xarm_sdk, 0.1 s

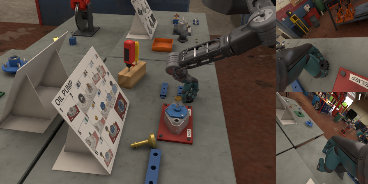R 441 -417 388, 1 -1 -100, 100 2 1, 13, tips 17 27 107, 17 67 108, 6 43 74, -10 41 66. L 286 346 16, 1 0 -100, 86 51 1, 40, tips 15 -19 124, 22 -74 125, 4 -75 125, -12 -68 122. Base. Camera 713 1297 655, -17 -84 -52, -98 19 1
right.set_servo_cartesian([440.8, -417.5, 388.0, 179.7, 0.3, 90.9])
right.set_gripper_position(111)
right.move_thumb(17.2, 27.4, 106.6)
right.move_index(17.3, 66.5, 107.7)
right.move_middle(6.4, 43.3, 74.3)
right.move_ring(-9.9, 40.5, 65.9)
left.set_servo_cartesian([285.6, 346.2, 15.9, 179.4, 0.1, 120.4])
left.set_gripper_position(353)
left.move_thumb(14.8, -19.2, 124.0)
left.move_index(21.7, -73.6, 125.1)
left.move_middle(3.7, -74.6, 125.2)
left.move_ring(-12.2, -67.9, 121.9)
base.move(0.0, 0.0, 0.0)

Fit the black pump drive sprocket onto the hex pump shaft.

right.set_servo_cartesian([440.9, -417.4, 388.0, 179.7, 0.3, 90.9])
left.set_servo_cartesian([286.5, 347.3, 37.9, 179.4, 0.1, 120.9])
left.set_gripper_position(222)
left.move_thumb(16.0, -38.7, 119.4)
left.move_index(21.0, -61.1, 122.3)
left.move_middle(4.1, -66.9, 123.2)
left.move_ring(-12.2, -67.7, 121.9)
